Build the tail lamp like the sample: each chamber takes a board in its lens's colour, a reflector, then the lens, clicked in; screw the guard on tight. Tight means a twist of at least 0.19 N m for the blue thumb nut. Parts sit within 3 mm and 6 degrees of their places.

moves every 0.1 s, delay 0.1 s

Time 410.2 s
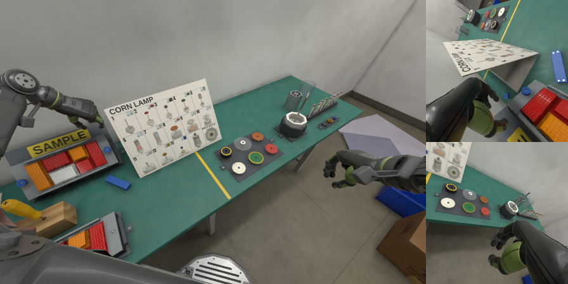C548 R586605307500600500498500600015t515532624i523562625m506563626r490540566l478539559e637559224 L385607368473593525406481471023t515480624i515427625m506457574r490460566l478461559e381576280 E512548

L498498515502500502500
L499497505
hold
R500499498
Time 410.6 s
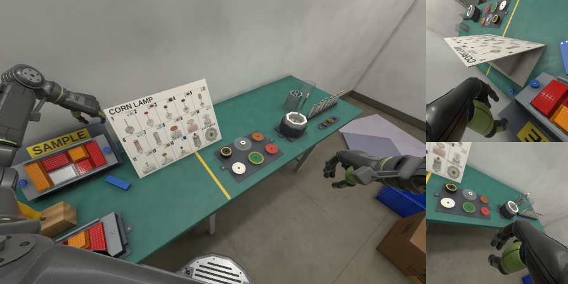C548 R586605307500600500498500600015t515532624i523562625m506563626r490540566l478539559e636559224 L383607373471592526407479470023t515480624i515427625m506457574r490460566l478461559e386578287 E512548

L501499499
hold
hold
L502498498
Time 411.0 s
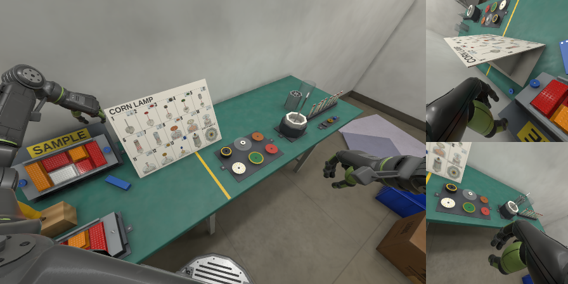C548 R586605307500600500498500600015t515532624i523562625m506563626r490540566l478539559e637559224 L384607373471592527407479470023t515480624i515427625m506457574r490460566l478461559e386578287 E512548

hold
hold
hold
L504503504501498500500
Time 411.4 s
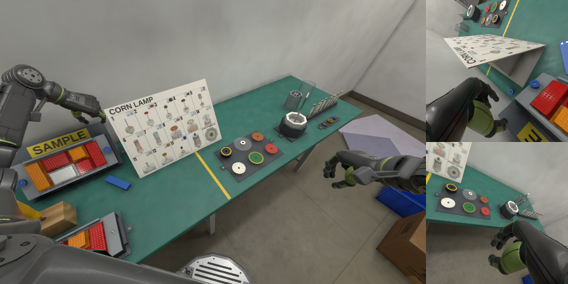C548 R586605307500600500498500600015t515532624i523562625m506563626r490540566l478539559e636559224 L384607373471592527407479470023t515480624i515427625m506457574r490460566l478461559e386578287 E512548

L508507510502496499500
L512511514502495498500
L513512516502494498500
L513513516502494499500
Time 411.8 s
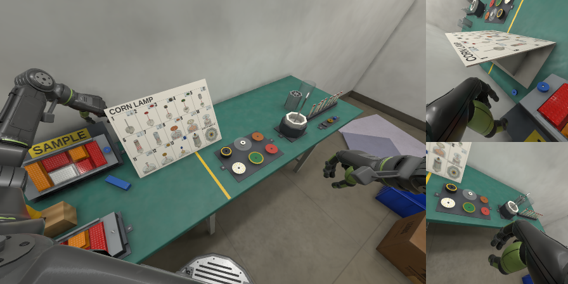C548 R586605307500600500498500600015t515532624i523562625m506563626r490540566l478539559e636559224 L388611378471592527408482464023t515480624i515427625m506457574r490460566l478461559e388580289 E512548

L513515515502496499500
L513517512502498499500
L512518510502499500500
L510519508
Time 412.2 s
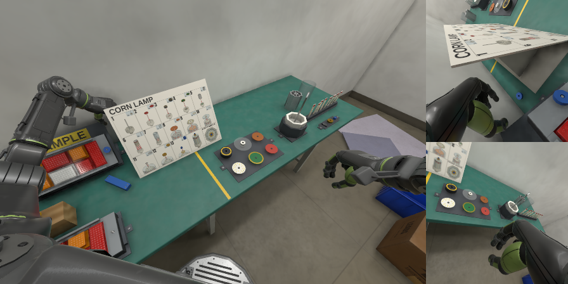C548 R586605307500600500498500600015t515532624i523562625m506563626r490540566l478539559e636559224 L393618385471592528410484459023t515480624i515427625m506457574r490460566l478461559e392584292 E512548

L508520506
L505520504500500500500
L504519502
L503518501
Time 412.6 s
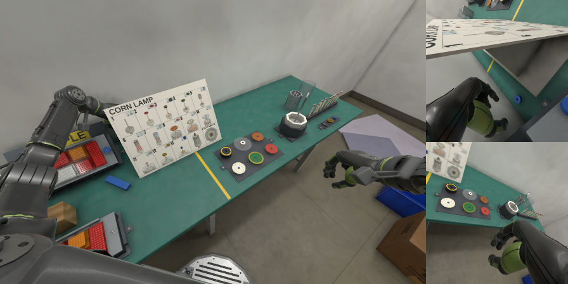C548 R586605307500600500498500600015t515532624i523562625m506563626r490540566l478539559e636559224 L396628388471592528410484459023t515480624i515427625m506457574r490460566l478461559e396587294 E512548

L503517501
L502516500
L501515500
L500514500
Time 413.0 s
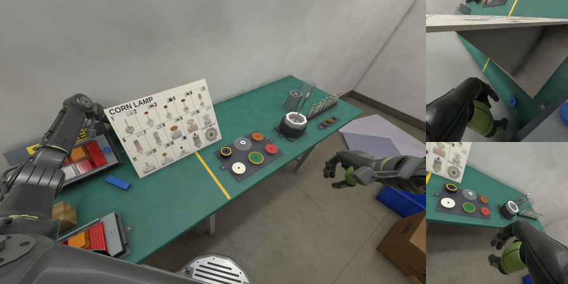C548 R586605307500600500498500600015t515532624i523562625m506563626r490540566l478539559e636559224 L396635388471592528410484459023t515480624i515427625m506457574r490460566l478461559e398590295 E512548

L500512500
L500509499
L500507499
L500504499
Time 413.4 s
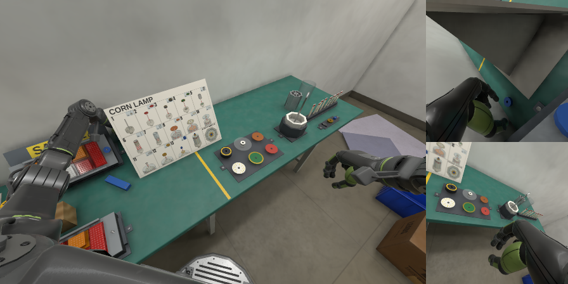C548 R586605307500600500498500600015t515532624i523562625m506563626r490540566l478539559e636559224 L396641389471592528410484459023t515480624i515427625m506457574r490460566l478461559e400592295 E512548

hold
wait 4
L499498499
hold
hold
